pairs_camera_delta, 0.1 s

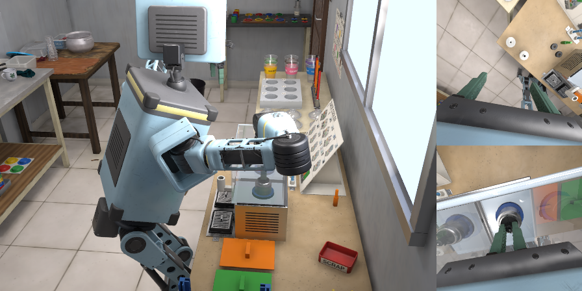R 163 104 1548, 3 87 50, -12 50 -86, 14. L -6 -310 1965, 3 87 50, 35 46 -82, 92. Base. Camera 1109, -3 -87 -50

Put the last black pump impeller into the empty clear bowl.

R: position x=+0 y=+1 z=+0 rotation rx=-0.1 ry=+0.1 rz=+0.3 grip=-14 | L: position x=+0 y=+0 z=+0 | base forward=+0 left=+0 turn_left=+0.0
